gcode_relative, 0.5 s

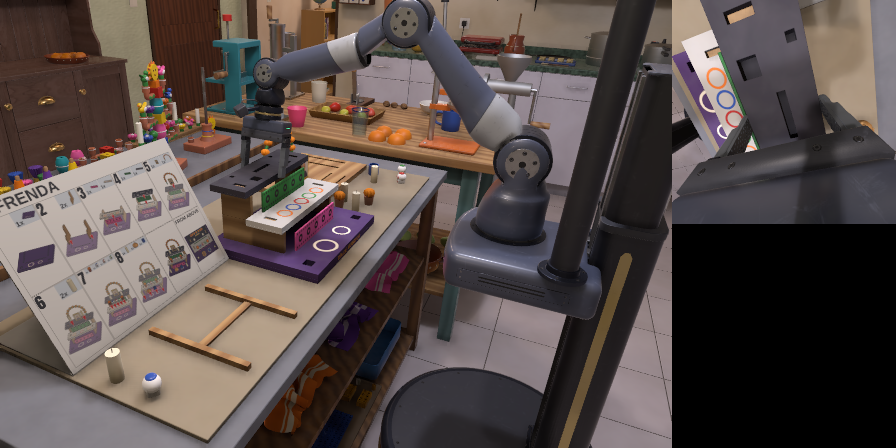R 639 100 174, 1 21 -98, 100 0 1, 94. Base. Camera 14 1088 595, 36 -83 -44, -91 -41 4

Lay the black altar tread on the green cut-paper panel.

G91 G1 X-0.1 Y0.6 Z-0.7 A0.0 B0.2 C0.0 S109.8
